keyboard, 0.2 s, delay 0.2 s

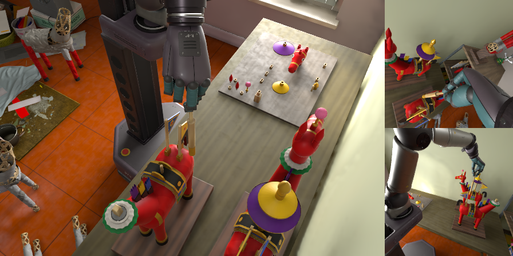R -2 439 378, -10 99 1, 14 3 -99, 0, tips 14 39 124, 23 48 125, 6 55 125, -10 40 64, -21 39 58. Base. Camera 1672, 0 81 58, 100 0 0

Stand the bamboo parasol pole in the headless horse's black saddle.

> a12 f14 s1 e1
